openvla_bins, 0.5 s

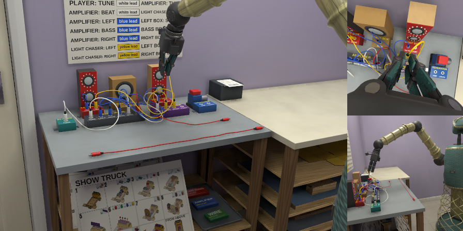R -35 -184 1433, -23 76 61, 94 1 33, 11. Base. Camera 503, 3 -94 -34

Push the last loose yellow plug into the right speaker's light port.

137 156 180 154 113 114 0 128 128 128
